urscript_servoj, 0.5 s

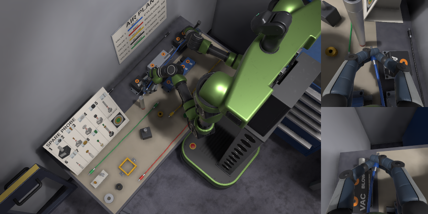R joints -14 -5 100 130 57 10, 518 -282 110, 11 -67 -73, -99 -5 -11, 0, tips 0 -8 143, 12 -2 143, -12 15 147. L joints -26 -4 97 128 65 16, 497 202 93, 12 66 -74, 99 -11 6, 0, tips 0 9 144, 12 2 143, -12 -14 147. Torso joints 687. Base. Camera -107 697 1862, 25 -25 -94, -75 -66 -2
servoj([-0.2436, -0.0816, 1.7490, 2.2763, 1.0031, 0.1758]) # right
rq_move(255) # right
set_thumb([0.000, -0.008, 0.143]) # right
set_index([0.012, -0.002, 0.143]) # right
set_middle([-0.012, 0.015, 0.147]) # right
servoj([-0.4625, -0.0700, 1.6978, 2.2258, 1.1260, 0.2861]) # left
rq_move(255) # left
set_thumb([0.000, 0.009, 0.144]) # left
set_index([0.012, 0.002, 0.143]) # left
set_middle([-0.012, -0.014, 0.147]) # left
set_torso([0.687])
set_base([0.000, 0.000, 0.0000])

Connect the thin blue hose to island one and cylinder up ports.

servoj([-0.1608, -0.0852, 1.9294, 2.3822, 0.9863, 0.5873]) # right
set_thumb([0.000, 0.002, 0.138]) # right
set_index([0.012, -0.006, 0.140]) # right
set_middle([-0.012, -0.003, 0.139]) # right
servoj([-0.4480, -0.1670, 1.9054, 2.1823, 1.0517, 0.6763]) # left
set_thumb([0.000, -0.002, 0.138]) # left
set_index([0.012, 0.006, 0.141]) # left
set_middle([-0.012, 0.007, 0.138]) # left
set_base([0.000, 0.000, -0.0003])
